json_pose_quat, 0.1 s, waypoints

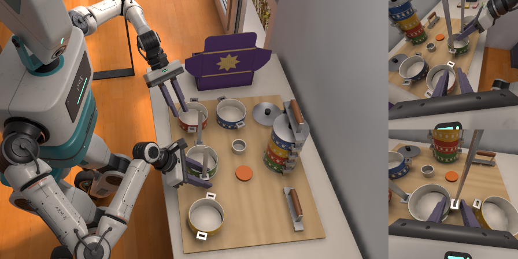R 530 -100 41, 68 15 -71, 21 -98 -1, 44. L 419 123 95, 46 -54 -71, -76 -65 0, 28. Base. Camera 529 -725 1176, -4 58 -81, 99 10 2
{"right": {"position": [0.530, -0.100, 0.041], "rotation": [0.044, -0.921, -0.097, -0.376], "gripper": 0.044}, "left": {"position": [0.419, 0.123, 0.095], "rotation": [0.161, 0.839, -0.385, 0.349], "gripper": 0.028}, "base": [0.000, 0.000, 0.000]}

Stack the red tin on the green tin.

{"right": {"position": [0.528, -0.101, 0.063], "rotation": [0.045, -0.920, -0.094, -0.378]}, "left": {"position": [0.423, 0.119, 0.076], "rotation": [0.163, 0.836, -0.391, 0.348]}, "base": [0.000, 0.000, -0.001]}
